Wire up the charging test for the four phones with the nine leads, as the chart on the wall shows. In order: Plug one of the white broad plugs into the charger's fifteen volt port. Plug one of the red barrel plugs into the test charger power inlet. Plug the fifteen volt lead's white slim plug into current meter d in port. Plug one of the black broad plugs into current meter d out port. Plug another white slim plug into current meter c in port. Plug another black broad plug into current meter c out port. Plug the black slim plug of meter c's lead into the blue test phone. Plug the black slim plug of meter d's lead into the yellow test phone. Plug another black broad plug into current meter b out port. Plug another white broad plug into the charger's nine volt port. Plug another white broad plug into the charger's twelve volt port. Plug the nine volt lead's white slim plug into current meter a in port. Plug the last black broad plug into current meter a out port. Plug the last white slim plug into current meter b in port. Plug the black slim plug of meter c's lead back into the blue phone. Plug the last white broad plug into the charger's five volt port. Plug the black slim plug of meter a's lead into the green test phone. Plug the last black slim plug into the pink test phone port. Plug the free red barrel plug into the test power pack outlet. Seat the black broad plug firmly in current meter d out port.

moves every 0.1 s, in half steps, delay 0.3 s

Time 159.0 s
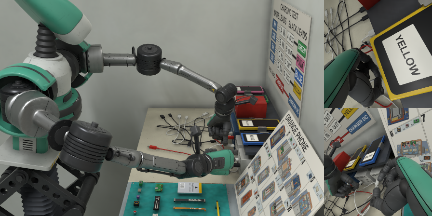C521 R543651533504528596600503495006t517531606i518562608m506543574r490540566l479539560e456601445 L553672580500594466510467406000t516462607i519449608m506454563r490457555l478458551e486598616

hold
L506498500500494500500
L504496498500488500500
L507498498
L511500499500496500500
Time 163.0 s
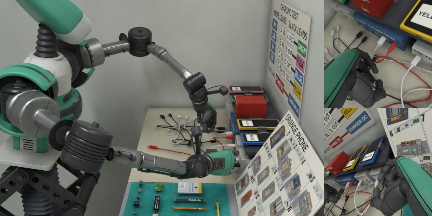C521 R543652533504528596600503495006t517531606i518562608m506543574r490540566l479539560e456601445 L540663591498596473447476419006t517468607i518437608m507456574r490460566l479460559e477586645

L487502539489568485500
L487506539488570487500
L487528536488568490500
L489550535487564491500
L492558530487554494500
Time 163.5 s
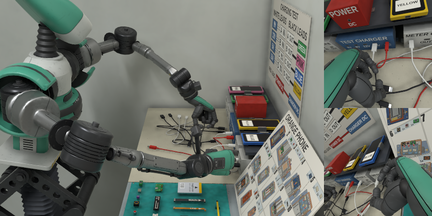C521 R543652533504528596600503495006t517531606i518562608m506543574r490540566l479539560e456601445 L536663601494595470406484469006t517468607i518437608m507456574r490460566l479460559e460589664

L496554523488540495500e499516502
L500534513493522496500e505508497
L500512506
hold
hold
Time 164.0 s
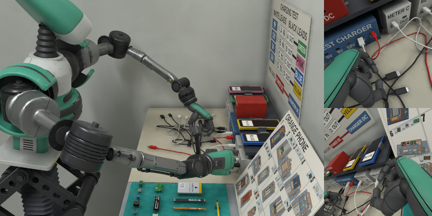C521 R543652533504528596600503495006t517531606i518562608m506543574r490540566l479539560e456601445 L534676608484592465402490518006t517468607i518437608m507456574r490460566l479460559e452594670

L502486501500504503500t500501500
L504472501500506503500
L504468501500506503500
L502474501500506503500
L502484501
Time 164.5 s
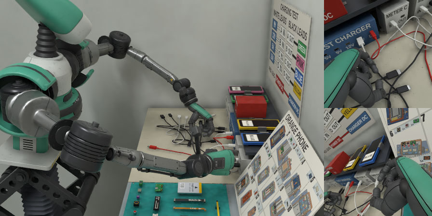C521 R543652533504528596600503495006t517531606i518562608m506543574r490540566l479539560e456601445 L534674608483592465403490521006t517468607i518437608m507456574r490460566l479460559e452594670

hold
hold
L498520487502500501500
L495540478
L497544482
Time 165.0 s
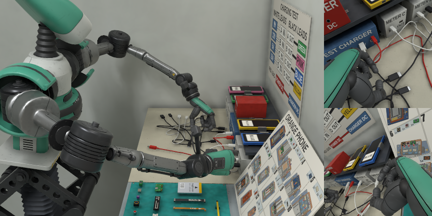C521 R543652533504528596600503495006t517531606i518562608m506543574r490540566l479539560e456601445 L534670609481592466404488524007t517469606i518437608m507456574r490460566l479460559e452594670

L500536494
L500526500500500500500
L499520502
L500512500
L500508500
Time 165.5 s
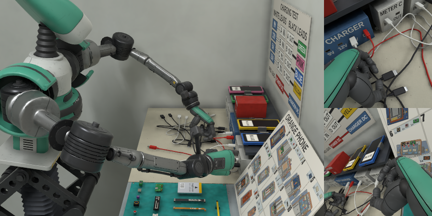C521 R543652533504528596600503495006t517531606i518562608m506543574r490540566l479539560e456601445 L534679605480592467404487524007t517469606i518437608m507456574r490460566l479460559e455596668

hold
hold
R500500500 Lt500497500i500503500
Lt500495500i500505500
hold
Li500505500
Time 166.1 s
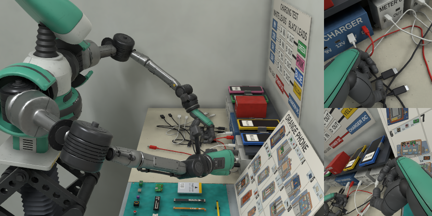C521 R543652533504528596600503495006t517531606i518562608m506543574r490540566l479539560e456601445 L534681606480592467404488524007t517469606i518437608m507456574r490460566l479460559e456597667

Li500505500
Lt500499500i501505500
Lt500498500i501505500
Lt500497500i501505499
Lt500497500i500505499
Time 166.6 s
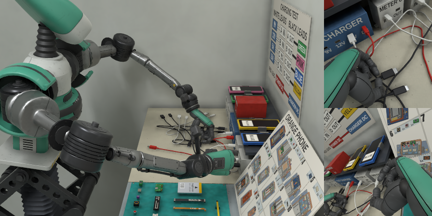C521 R543652533504528596600503495006t517531606i518562608m506543574r490540566l479539560e456601445 L534681606480592467404488524000t517464607i518444608m507456574r490460566l479460559e456597667

Lt501496498i501504498
Lt501495497i501505497m500500499r500499499l500500499
Lt501494496i501506496m500500498r500499498l500500498
Lm500500497r500500497
Lt501493496i502507495m500500497r500500497l500500498
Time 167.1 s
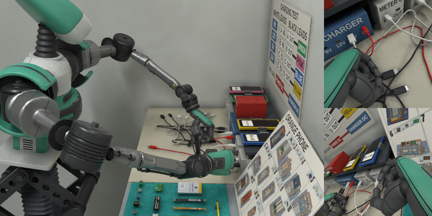C521 R543652533504528596600503495006t517531606i518562608m506543574r490540566l479539560e456601445 L534681606480592467404488524000t517463607i519448609m507456574r490460566l479460559e456597667

hold
Lt501491496i501508495m500500498r500499498l500500499
L498500499
L496492499t501493496i497505497l500500499
L492486501t501496498i497502499
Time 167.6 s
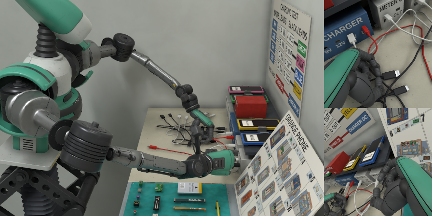C521 R543652533504528596600503495006t517531606i518562608m506543574r490540566l479539560e456601445 L534681606480592467404488524000t518463607i523448609m506456570r490460562l479460557e456597667

L492482501
L494482500t501496498i499504498r500500501l501500500
Lt501495498
Lt502494497i501505497
Lt502493497r500500499
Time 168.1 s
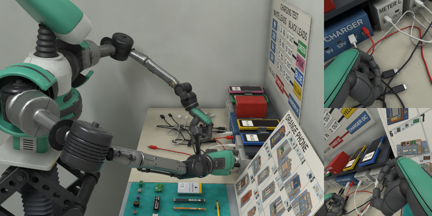C521 R543652533504528596600503495006t517531606i518562608m506543574r490540566l479539560e456601445 L533679606480592467404487524000t517461606i520451607m507456569r490459561l478460555e454596668

hold
L500504500t501496499i499502499m500500497r500500497l500500498
L506512500t500499500i498500500
L510518498t501499499m500500498r499499498l500499499
Lr499499500
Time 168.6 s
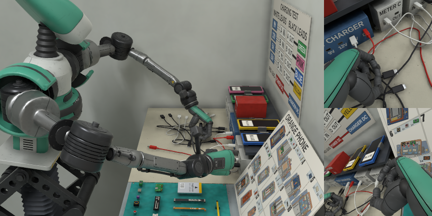C521 R543652533504528596600503495006t517531606i518562608m506543574r490540566l479539560e456601445 L533678606480592467404487524000t517460606i521451607m507456569r490459561l479460556e454596669

Lm500500501
Lt501497498i501502498r500500501l500500501
Lt502491495i502508495
Lt502488493i502510493m500500499r500500499l500500499
Lt502487493i502511493
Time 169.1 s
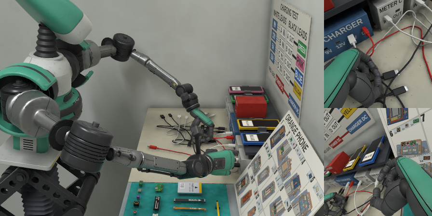C521 R543652533504528596600503495006t517531606i518562608m506543574r490540566l479539560e456601445 L534680605480592467404487524000t517461606i519450608m507456567r490458560l479459554e456597668

Lt502491495i502507495m500500501r500501500l501500500
Lt501500500i500497499m500499503r500500502l501501503
Lt501508502i499489501m500500505r500500504l500501503
Lt500510502i498488501m500500503r500501503l500500503
Lm500500502r500500502l500500503
Lt500504499i499495500m499500502r500500502l500500502
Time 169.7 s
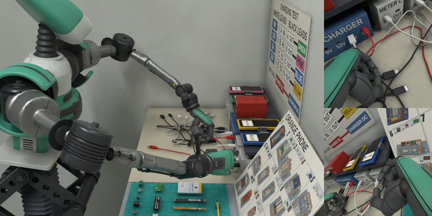C521 R543652533504528596600503495006t517531606i518562608m506543574r490540566l479539560e456601445 L534680605480592467404487524000t517460605i519448606m507456568r490459561l479460555e456597668

Lr500500502
Li500498500m500500502r500500502l501500501
Lm500500502
L500498500r500500501l501501501
L502480507e493490505
L502458513i500500501e487484510
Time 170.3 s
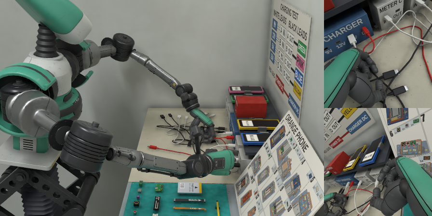C521 R543652533504528596600503495006t517531606i518562608m506543574r490540566l479539560e456601445 L534680605480592467404487524008t518469606i518436607m506456573r490459565l479460559e456597668

L501450514498502499500i500501500e487484510
L502456513e488488508
L502472507e489496507
L500488503e495500503
hold
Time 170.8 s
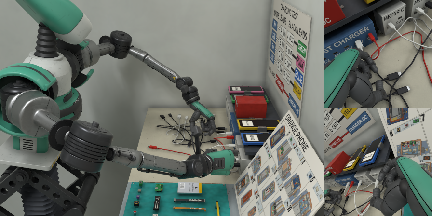C521 R543652533504528596600503495006t517531606i518562608m506543574r490540566l479539560e456601445 L534672608480592466404488525008t518469606i518436608m506456574r490459566l479461560e453594669

hold
L499480510500494500500t500499500i500502500
L503468521498488499500
L505498531498486496500t501495498i501505498m500500498r500500498l500499498
L507542535500488494500t500499500i500501500m500500501r500501500l500499500
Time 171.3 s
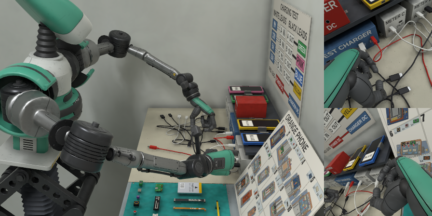C521 R543652533504528596600503495006t517531606i518562608m506543574r490540566l479539560e456601445 L535670609480592466404488524008t518469606i518436608m506456574r490459566l479461560e452593670

L506556526500492497500t500496499i500504498m500500499r500500499l500500499
L504546514500496500500t499501501i499499501m500500501r500500501l500500501
L502526504i500499501
Lr500500501l500500501
hold
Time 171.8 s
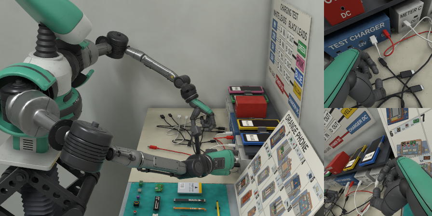C521 R543652533504528596600503495006t517531606i518562608m506543574r490540566l479539560e456601445 L536675616486592464402491515002t518466605i518440607m506457573r490460565l479461559e449595672

hold
L500510500500500497500
L500520500
L498522499
L500518500
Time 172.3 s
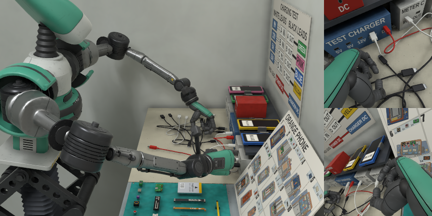C521 R543652533504528596600503495006t517531606i518562608m506543574r490540566l479539560e456601445 L537677616486592464401491514004t517467606i518439608m506456574r490460566l478461560e450596671

L500514500
L500508500
hold
hold
Lt500495501i500504501
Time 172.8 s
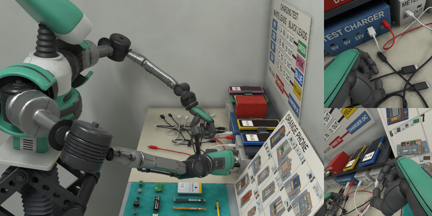C521 R543652533504528596600503495006t517531606i518562608m506543574r490540566l479539560e456601445 L537682616487592464401492514004t517467606i518439607m506456574r490460566l478461560e451597670

hold
Lt500496500i500504500
Li500505500
L497504500
Lt500499500i500504501
Lt500498500i500504500
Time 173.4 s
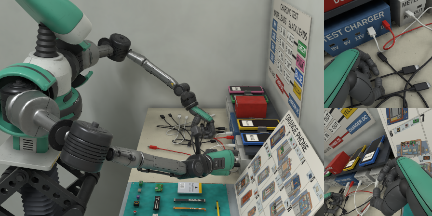C521 R543652533504528596600503495006t517531606i518562608m506543574r490540566l479539560e456601445 L537682616487592464401492514000t517463607i519443607m506456574r490460566l478461560e451597670

Lt500497500i500504500
Lt500496500i500504500
Lt500495500
Lt500498499i500502499
Lt501494496i501506496m500500498r500500498l501500498
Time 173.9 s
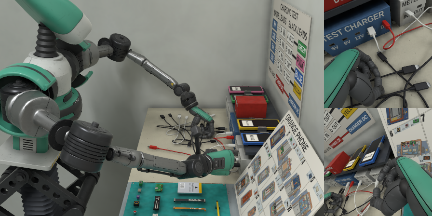C521 R543652533504528596600503495006t517531606i518562608m506543574r490540566l479539560e456601445 L537682616487592464401492514000t517462607i519448608m506457574r490460566l478461560e451597670

Lt501490494i502509494m500500497r500500497
Lt501489494i502510494m500500497l501500497
Lm500500497r500500497l501500497
L501504508502496501500m500500497r500500497
L502504525502490501500m500500497r500500497l500500498
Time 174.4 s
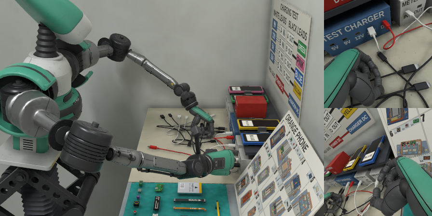C521 R543652533504528596600503495006t517531606i518562608m506543574r490540566l479539560e456601445 L537682616487592464401492514000t517461607i519448608m506456572r490460564l479461558e451597670

L505502541502484501500t501489494m500500497r500500497l500500498
L505502546502480501500m500500497l500500498e489492507
L505502544500480500500m500500497r500499497l500499498
L503502539500480500500m500500497l500499498
L501502530500484500500l500499498
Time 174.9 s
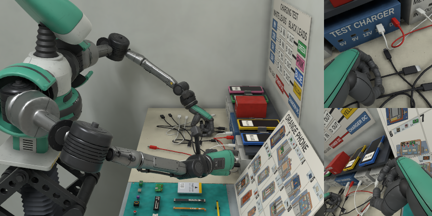C521 R543652533504528596600503495006t517531606i518562608m506543574r490540566l479539560e456601445 L538682621490593463401491506000t518461607i520449608m506456567r490460560l479461554e450597671

L500502516m500499498r499499499
Ll500499499
Lm500499499r500499499
Lr500499499l500499499
hold
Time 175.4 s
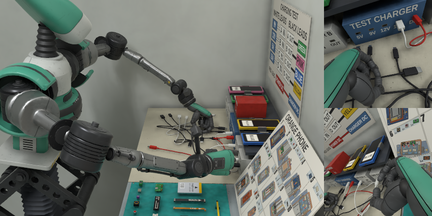C521 R543652533504528596600503495006t517531606i518562608m506543574r490540566l479539560e456601445 L539682628494592462401491494000t518461607i520449608m506456563r490459557l478459552e447596673

Lt501493496i501505496m500500502r500500501l500500501
Lt500502499i499495498m500501507r500501506l501502503
Lt500508499i498488499m500500508l500501505
Lt500510500i498487500m500500506r500501508l501502507
Lt500509501i498489502
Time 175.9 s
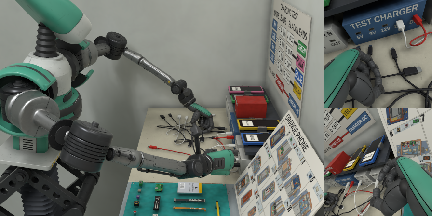C521 R543652533504528596600503495006t517531606i518562608m506543574r490540566l479539560e456601445 L539682628494592462401491494000t518461607i520448608m506455564r490458557l478458551e447596673

Lt500504500i499492502m500500502r500501503
L500502500t500501500i499494502m500500502r500500501
Li499495502l500500501
Lm500501502
L500500500
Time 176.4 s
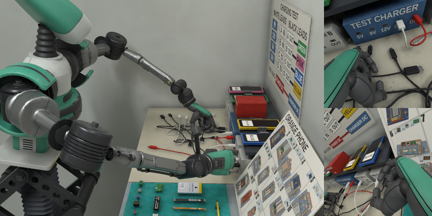C521 R543652533504528596600503495006t517531606i518562608m506543574r490540566l479539560e456601445 L538682628495592462401492494010t518471606i518436607m506456572r490460566l479461559e447596673

L500480500i499497502
L500458500
L501446498i500502500
L498452499i501503499
L498470499
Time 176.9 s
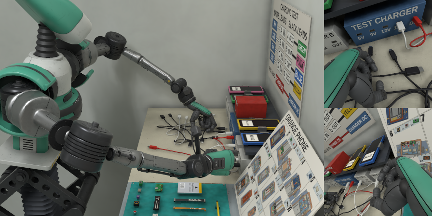C521 R543652533504528596600503495006t517531606i518562608m506543574r490540566l479539560e456601445 L539679628494592462401491493011t518471606i517432609m506457574r490460566l479461560e447596673

L500488500i500502499
hold
hold
L500478476500514500500t500499500i500502500
L499464452500528500500
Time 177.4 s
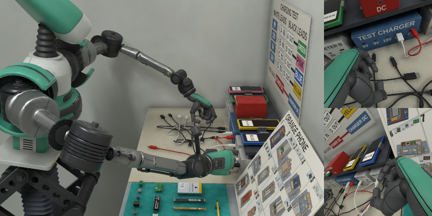C521 R543652533504528596600503495006t517531606i518562608m506543574r490540566l479539560e456601445 L538671628494593462401491494010t518471606i518435608m506457574r490460566l479461560e443594675

L500488448500532500500t500496498i501504498m500500498r500500498l500500498
L500524457499528502500t500500499i500501500m500500501r499500500l501500500
L501526477499516502500t500497499i500503499m500500499r500500499l500500499
L501510493t500500501i500500501m500500501r500500501l500500501
Lt500499500i500502499
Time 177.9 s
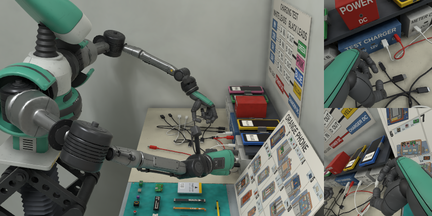C521 R543652533504528596600503495006t517531606i518562608m506543574r490540566l479539560e456601445 L538668620487593464401491512006t518469606i518438607m506457573r490460565l479461559e446594673

L497500500t500501501i500499501
hold
hold
L498500496t500495500i501505500
L494500492t500495500i500505500
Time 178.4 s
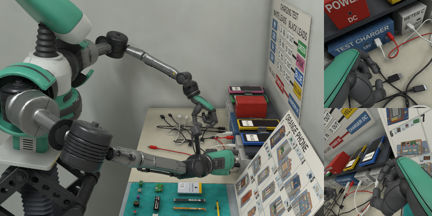C521 R543652533504528596600503495006t517531606i518562608m506543574r490540566l479539560e456601445 L538671618485592464402491516005t518468606i518438607m506457574r490460566l478461560e449595672

L491502489i500505500
L492508491500500497500i500505500e504494498
L495520493i501505500e504498498
L500532497t500499500i501505500e510506495
L500536500t500498500i501504499
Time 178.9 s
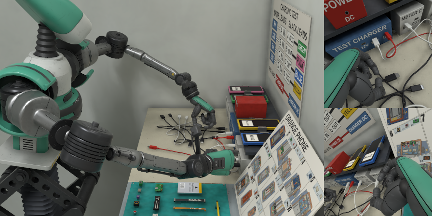C521 R543652533504528596600503495006t517531606i518562608m506543574r490540566l479539560e456601445 L537671616486592464402491516000t518464606i518442608m506457574r490460566l478461560e449595672

L500530500t500497500
L503520500t500496500
L507510498t500496500i500501500
L507502498t500500499
Lt500498498i500503498m500500499r500500499l500500499
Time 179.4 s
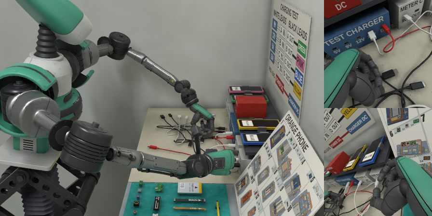C521 R543652533504528596600503495006t517531606i518562608m506543574r490540566l479539560e456601445 L537679616486592464402492516000t518461607i520448608m507457574r490460566l478461560e451596671

Lm500500497r500500497l501500497
hold
Lm500500497r500500497
Li500502499m500500497r500499498l500499498
Lt500499499i500501499m500500498
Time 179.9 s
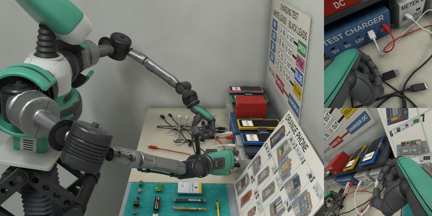C521 R543652533504528596600503495006t517531606i518562608m506543574r490540566l479539560e456601445 L538680615486592464402492516000t517460606i519449607m507457572r490460564l479461558e452596670

Lt500502500i499496500m500500501r500500501l500500501
Lt500507501i499491501r500501503l500501503
Lt500508502i498490501m500500502r500501504
Lt500506501m500500502r500500502
Lt500503500m500500502r500500502l500500501
Li500499500m499500502
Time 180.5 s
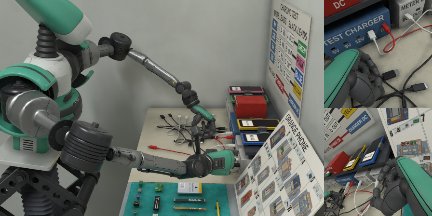C521 R543652533504528596600503495006t517531606i518562608m506543574r490540566l479539560e456601445 L538680615486592464402492516000t517464606i519443608m507457571r490460564l479461558e452596670

Lm499500502
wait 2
L500502500
L500508497502502501500
L500512497
L498516499
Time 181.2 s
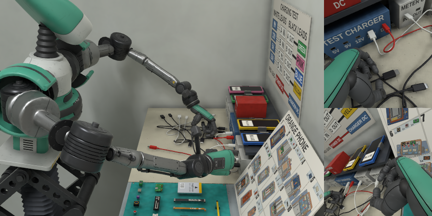C521 R543652533504528596600503495006t517531606i518562608m506543574r490540566l479539560e456601445 L538680616487592464402492516006t517469607i518438608m506457574r490460566l478461559e452596670

L497516500i499498501
L499514502i499496501
L499514502499500504500
Li498495502
Li498494503
